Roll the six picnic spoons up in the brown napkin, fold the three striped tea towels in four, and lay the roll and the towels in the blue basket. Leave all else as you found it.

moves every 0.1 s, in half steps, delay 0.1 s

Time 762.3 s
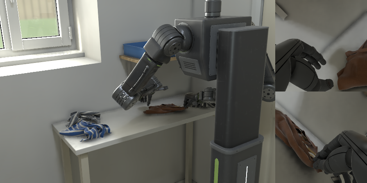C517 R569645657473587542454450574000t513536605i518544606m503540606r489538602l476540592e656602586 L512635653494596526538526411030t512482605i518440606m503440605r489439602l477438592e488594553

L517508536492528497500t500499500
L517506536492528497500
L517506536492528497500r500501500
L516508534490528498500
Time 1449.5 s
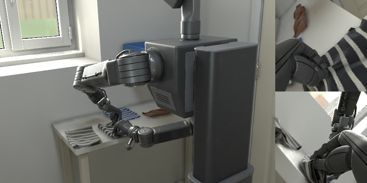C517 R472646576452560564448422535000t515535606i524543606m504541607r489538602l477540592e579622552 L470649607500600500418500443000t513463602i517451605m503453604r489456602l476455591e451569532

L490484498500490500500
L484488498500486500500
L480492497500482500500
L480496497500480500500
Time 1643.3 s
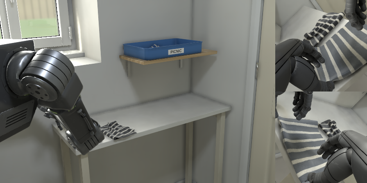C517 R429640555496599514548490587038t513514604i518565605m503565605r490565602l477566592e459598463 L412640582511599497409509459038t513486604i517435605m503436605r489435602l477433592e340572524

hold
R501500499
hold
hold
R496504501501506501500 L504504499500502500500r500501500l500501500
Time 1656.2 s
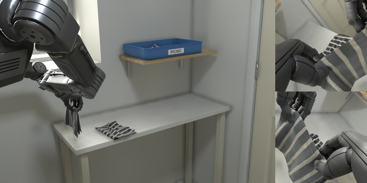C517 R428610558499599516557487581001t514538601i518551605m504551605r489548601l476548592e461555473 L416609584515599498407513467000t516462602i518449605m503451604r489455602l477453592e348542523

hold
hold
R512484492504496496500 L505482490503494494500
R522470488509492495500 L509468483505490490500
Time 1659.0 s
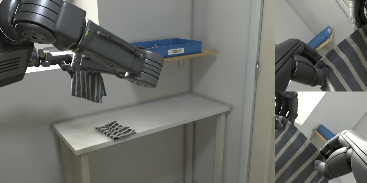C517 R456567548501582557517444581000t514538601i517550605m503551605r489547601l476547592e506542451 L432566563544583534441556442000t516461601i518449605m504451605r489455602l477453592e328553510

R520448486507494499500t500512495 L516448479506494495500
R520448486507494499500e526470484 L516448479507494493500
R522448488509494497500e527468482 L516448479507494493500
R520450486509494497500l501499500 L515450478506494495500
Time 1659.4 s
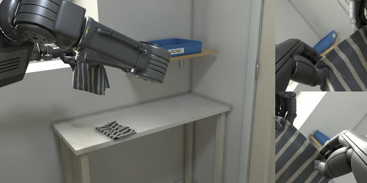C517 R459558546500580560513440579000t515538601i518550605m503551605r489547601l476547592e511538448 L435558560546580538445560442000t515461601i518449605m504451605r489455602l477453592e331554510

R520448486508494500500 L516450479506494495500
R520450486508494500500m500493497 L515450481506496495500
R520450486508494500500 L516450479506496495500
R522450488509494497500 L515448478506494495500
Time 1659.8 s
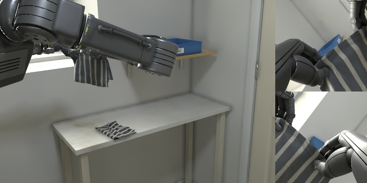C517 R463549544498577564510437577000t515538601i518550605m503551605r489547601l477546592e515533445 L438549557547577543449563442000t515461601i518449605m504451605r489455602l477453592e335555511

R522450488507494499500 L515448478506494495500
R519450488507494499500 L515448481506494495500
R519448488508494500500e519468479 L515450481506494495500e531494512
R519448488508494500500 L515450481507494493500
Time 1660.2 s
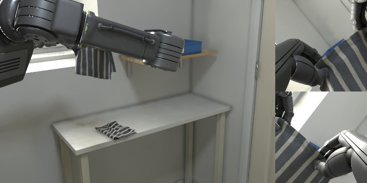C517 R467541543496574567507433574000t515538601i518550605m503551605r489547601l477546592e518529441 L441540554548574547452567443000t515461601i518449605m504451605r489455602l477453592e340556512

R519448488508494500500 L516448479509494495500
R519450488507494499500 L516450479507494496500
R520450486509494497500 L515448478506496495500
R519450488507494499500 L515450478506496495500
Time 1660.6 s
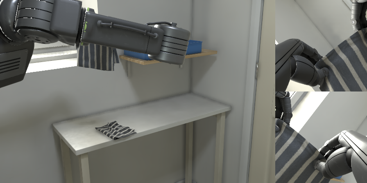C517 R470531541493570571504429571000t515538601i518550605m503551605r489547601l477546592e522523436 L444531551548570552457571444000t515461601i518449605m504451605r489455602l477453592e348554514

R519448488508494500500 L513450479506494495500
R517452489508494500500 L515452481507494496500
R512466492 L509466486
hold
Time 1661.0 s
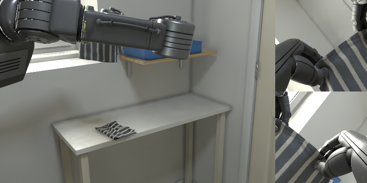C517 R474524540491567573502426568000t515538601i518550605m503551605r489547601l477546592e523520432 L447523548549567556461574445000t515461601i518448605m504451605r489455602l477453592e353553515

hold
R496498498
hold
hold
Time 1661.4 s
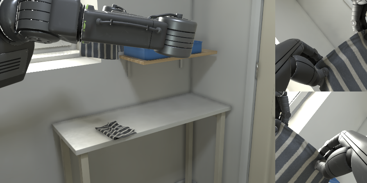C517 R475521539491566574501426567000t515538601i518550605m503551605r489547601l477546592e524519431 L448521548549567557461575446000t515461601i518449605m504451605r489455602l477453592e355553515

L497498497
hold
R494500497 L494498497
hold
R494498497
hold
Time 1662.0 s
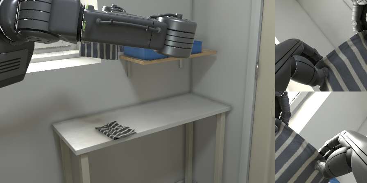C517 R474521539491566574501426567000t515538601i518550605m503551605r489547601l477546592e524519432 L447521547549566557461575446000t515461601i518449605m504451605r489455602l477453592e355553515

hold
hold
Re497510503
Re491536503
Re481562507
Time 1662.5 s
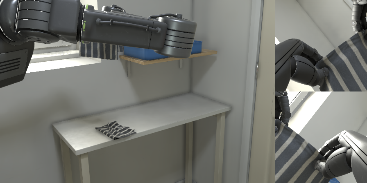C517 R474521539491566574501425567000t515538601i518550605m503551605r489547601l477546592e524519432 L447521547549566557461575446000t515461601i518449605m504451605r489455602l477453592e354553515

Re474584505
Re464590512
Re457596513
Re447598517
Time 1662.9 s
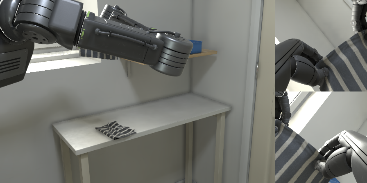C517 R474521539490567574501426567000t515538601i518550605m503551605r489547601l477546592e520531432 L447521547549566557461575446000t515461601i518449605m504451605r489455602l477453592e354553515

Re436602519
Re424602525
Re431582524
hold
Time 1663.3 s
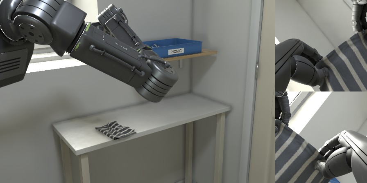C517 R474521539490566574501426567000t515538601i518550605m503551605r489547601l477546592e510548435 L447521547549566557461575446000t515461601i518449605m504451605r489455602l477453592e354553515

hold
hold
hold
hold
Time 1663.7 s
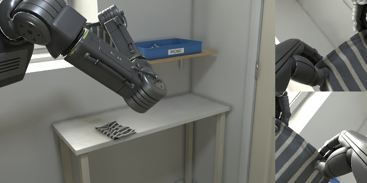C517 R474521539491566574501426567000t515538601i518550605m503551605r489547601l477546592e505554437 L447521548549566557461575446000t515461601i518448605m504451605r489455602l477453592e354553515

hold
B501499501
B503495503
B505490506
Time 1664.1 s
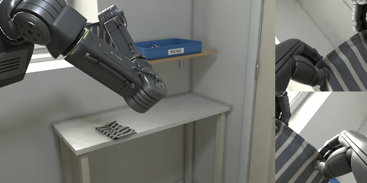C517 R474521539491566574501425567000t515538601i518550605m503551605r489547601l477546592e505554437 L447521548549566557461575446000t515461601i518449605m504451605r489455602l477453592e355553515

B508485509
B511480512
B513476515
B516471519
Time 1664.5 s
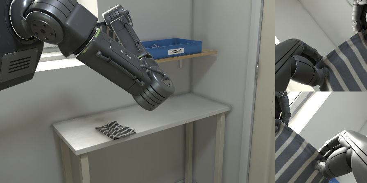C517 R478521542489566574499426567000t515538601i518550605m503551605r489547601l477546592e511554440 L451521550547566558463575445000t515461601i518449605m504451605r489455602l477453592e359553515

B519467521
B521462524
B523459526
R503500497 B525455529
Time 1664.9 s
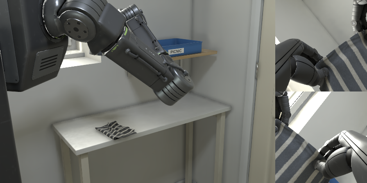C517 R486521550484566573495426567000t515538601i518550605m502551605r489547601l477546592e525554449 L459521556543566561467575442000t515461601i518449605m504451605r489455602l477453592e368553515

B528452531
B530448533
B532445535
B533443537
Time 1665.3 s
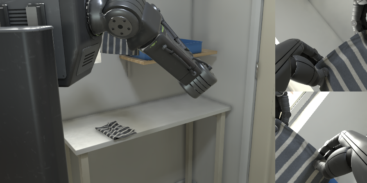C517 R498521561477566571488426566000t515538601i518550605m502551605r489547601l477546592e545554464 L470521564537566565472575440000t515461601i518449605m504451605r489455602l477453592e383553515

B534441538
B535438539
B537436540
B538436541
